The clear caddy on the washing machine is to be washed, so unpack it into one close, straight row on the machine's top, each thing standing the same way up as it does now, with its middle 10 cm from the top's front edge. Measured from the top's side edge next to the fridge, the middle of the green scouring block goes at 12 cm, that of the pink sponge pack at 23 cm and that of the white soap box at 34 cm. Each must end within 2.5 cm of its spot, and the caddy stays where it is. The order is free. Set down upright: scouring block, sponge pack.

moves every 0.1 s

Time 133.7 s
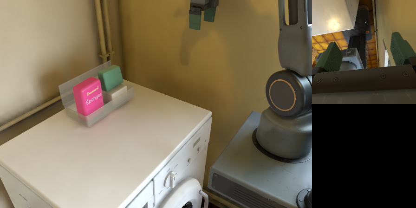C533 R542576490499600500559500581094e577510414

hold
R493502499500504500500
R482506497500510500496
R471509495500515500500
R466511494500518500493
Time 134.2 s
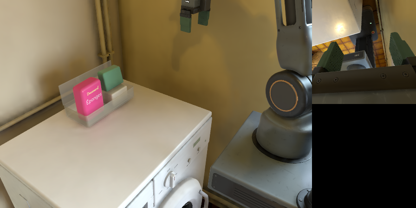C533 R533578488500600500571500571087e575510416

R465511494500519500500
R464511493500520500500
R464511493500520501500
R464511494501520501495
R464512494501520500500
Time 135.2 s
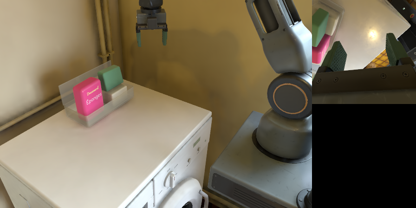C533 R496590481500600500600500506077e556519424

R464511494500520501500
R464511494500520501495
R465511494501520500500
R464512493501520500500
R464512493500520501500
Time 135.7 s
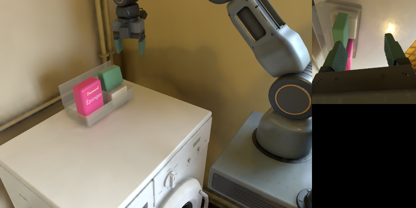C533 R477596477500600501595500469072e544528426

R464512494500520501495
R465511494500519501500
R465511493500519500500
R468510494500518500500
R473509496501515500500
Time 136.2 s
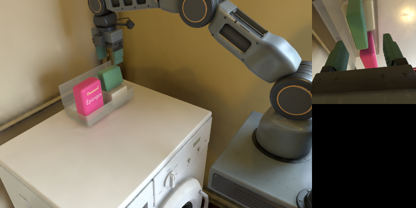C533 R459602474501600500580500439067e531543429

R483506498501509501500
R493502499500504501500
R499500500
hold
hold
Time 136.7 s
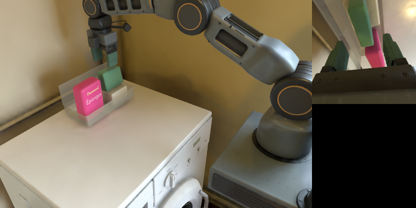C533 R456603473500600501576500435067e528548429

R501505501500497500500
R503513503500493500500
R504521505500493500500
R505526506500496500487
R504527505
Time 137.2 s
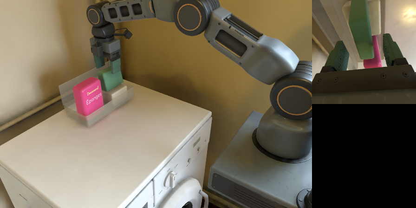C533 R458612475500600501581500441067e528549430

R503525503500500500471
R502521502
R502517502
R501511502
hold
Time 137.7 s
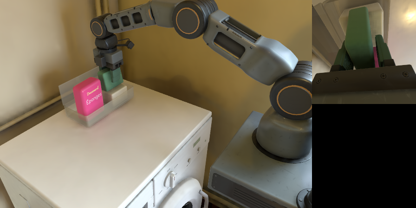C533 R459621477500600501581500441038e528551432

hold
hold
hold
hold
R500500500500500500496
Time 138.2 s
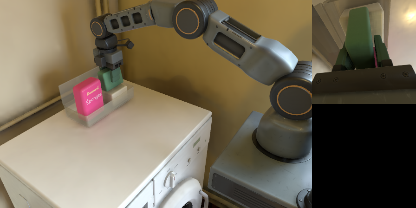C533 R459621477500600501581500441038e528551432

hold
R500500500500500500496
hold
R500500500500500500496
hold
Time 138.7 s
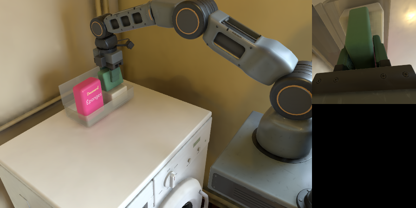C533 R459621477500600501581501441034e528551432

hold
R501500500500500500496
hold
R500500500500500500496
hold
R500500500500500500496
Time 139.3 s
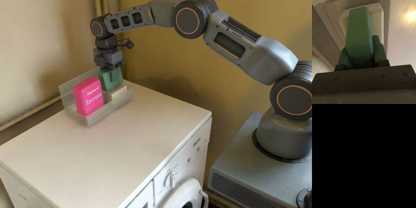C533 R459621477500600501581501441032e528551432

hold
R500500500500500500505
hold
hold
R501491500
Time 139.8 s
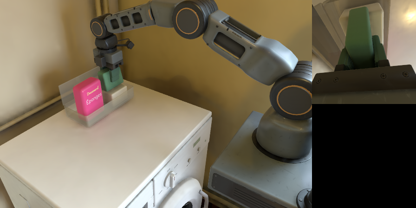C533 R459621477500600501581500441032e528551432

R502480499
R506468496
R511462492
R514461489
R516465488
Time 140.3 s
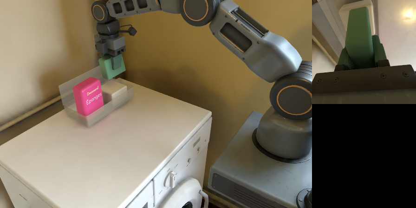C533 R463606474499600501581501441031e533541428

R513474490
R509482494
R504491497
hold
hold
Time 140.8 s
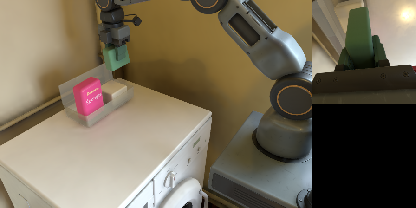C533 R467597471500600501581500441031e537534425

hold
R499500488
R499501475
R498504460
R497508451
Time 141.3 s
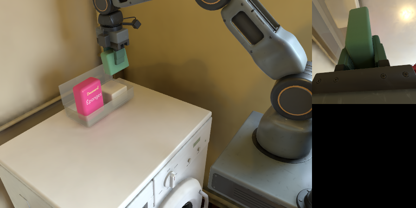C533 R466598461500600501581501441031e538530420

R497511446
R497513445
R497516446
R496518447
R496518448
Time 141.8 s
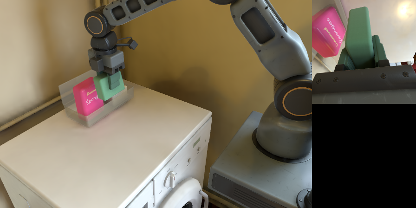C533 R465606433500600501581501441031e539524408

R497519447
R497519447
R497519446
R497519447500499500500
R497519447
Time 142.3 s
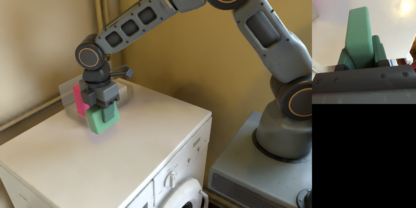C533 R463616405500600501581501441031e537524397

R497519447
R497519447
R497522449
R497524453
R498526470
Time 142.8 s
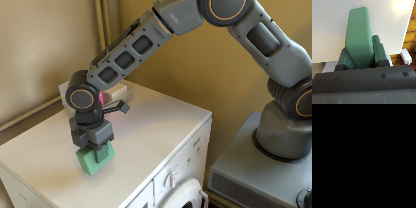C533 R462627378500600501581500441031e531529386

R500526487
R500522497499500501500
R500515500
R500507500
R500502501
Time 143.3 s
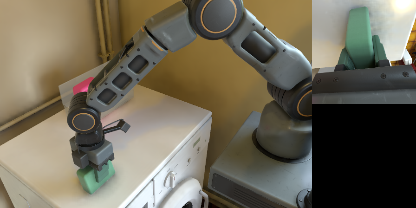C533 R462637374500600501581501441032e528534384

hold
hold
R500501501500500500516
hold
hold
hold
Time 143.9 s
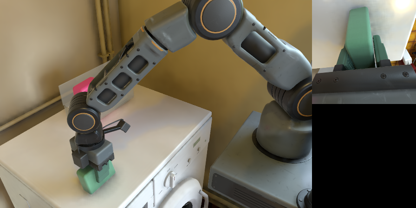C533 R462637375500600500581500441039e528534384

hold
hold
hold
hold
R500487500500500500518
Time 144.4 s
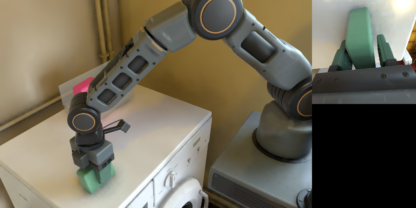C533 R462637375500600501581500441048e528534384

R500473501
R499459505
R497454512
R492459526500499500500
R488468541
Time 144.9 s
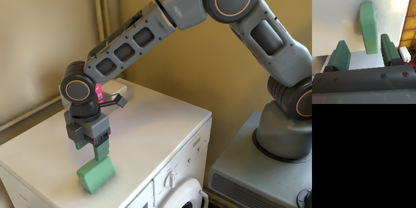C533 R461620378499600500581501442060e534527387

R486476549500499499500
R486478551500499500500
R486481552500498500500
R485484553501498500504
R485488554
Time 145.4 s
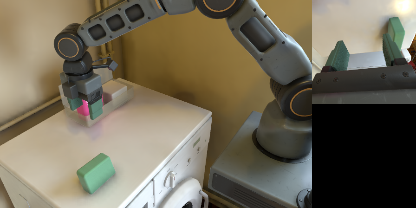C533 R454607404500600500583500444066e532529398

R485491554500499500509
R485494555500499500500
R485496555500499500507
R485498552501499500500
R486499549501498500500
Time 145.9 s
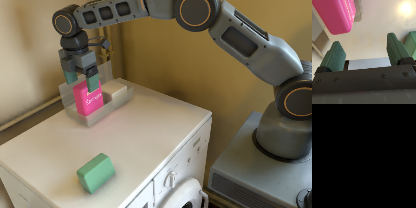C533 R444603435500600500584500446080e525541411

R489500539
R493500527
R497499513
hold
hold
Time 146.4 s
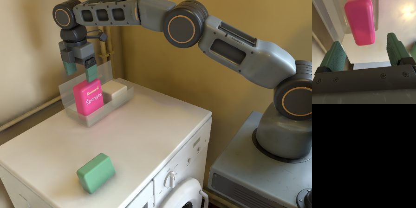C533 R441603447500600501585500447080e521552418

hold
R500509502
R500518504
R502525506
R503527506500500500490
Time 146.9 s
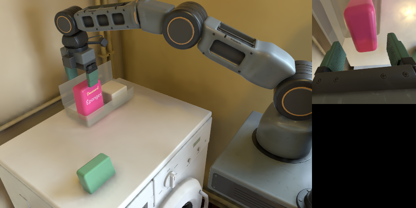C533 R441609449500600501585500447080e520553418

R503525505
R502523504500500500473
R502520503
R502516502
R501509501
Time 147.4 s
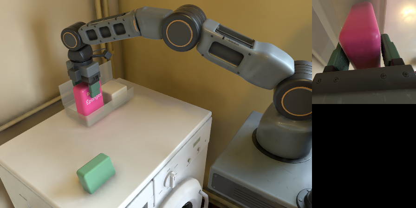C533 R443621451500600501585500447055e520555420

hold
hold
hold
R500499500500500500496
hold
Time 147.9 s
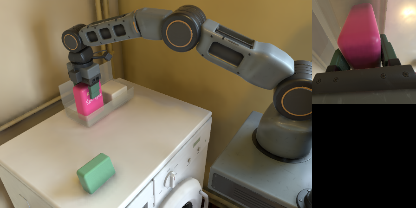C533 R443622451500600501585500447053e520555420

hold
hold
hold
R500500500500500500496
hold
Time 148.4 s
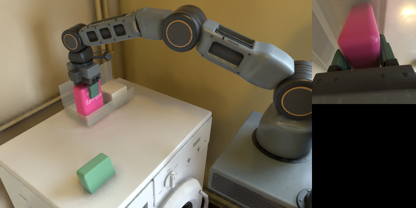C533 R443621451500600501585500447048e520555420

hold
R500500500500500500496
hold
R500500500500500500496
hold
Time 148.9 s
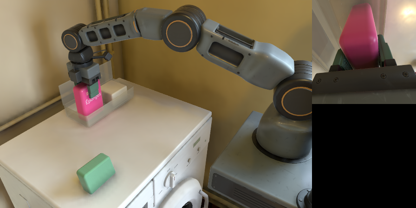C533 R443621451500600501585500447044e520555420

R500500500500500500496
R500495500
R500487500500500501496
R500476500
R500468500500500500496
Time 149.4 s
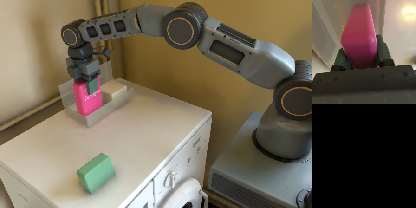C533 R443618451499600501585501447041e521553419

R500469500
R500475500500500500496
R500484500
R500493500500500500496
hold
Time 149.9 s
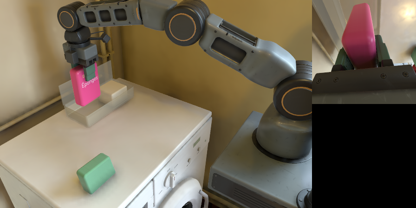C533 R443605451499600501585501447039e521551419

hold
R500500500500500500496
R503500495500497500500
R509500486500491500500
R514499478500485500500
R517499474500482499496
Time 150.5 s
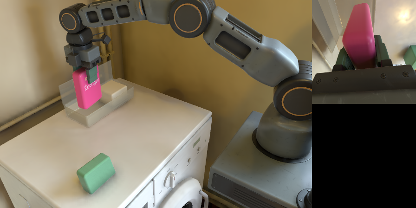C533 R446606445499600501590501457037e525543416

R518500473499480499500
R518500473499480500500
R517501474500481500500
R517501474500481500500
R517502474500481499500
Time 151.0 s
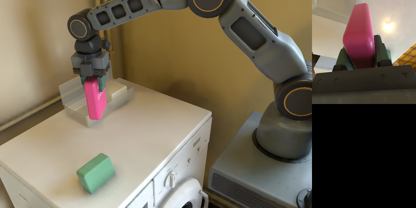C533 R455606432499600501600501492036e533530409

R518502473500481499500
R518502472500480500500
R518503471499480500500
R519504471499481500500
R519504471500481499500
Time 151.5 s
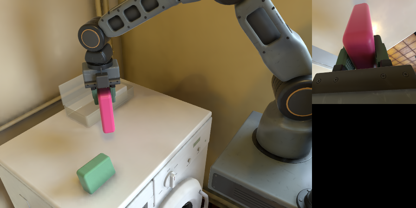C533 R465608417499600500596501527036e540522402

R518504472500481499500
R518505472500480500500
R517506474499480500500
R516506475500481500500
R514508478500482500500
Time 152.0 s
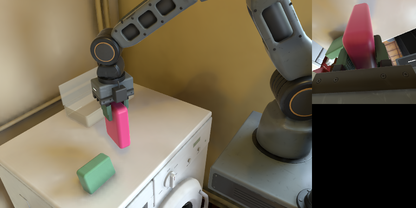C533 R474611403499600500581500559036e547517396

R512511481500482500500
R509517487499483499500
R504522493500484499500
R501523498500488500500
R500518500500494500500
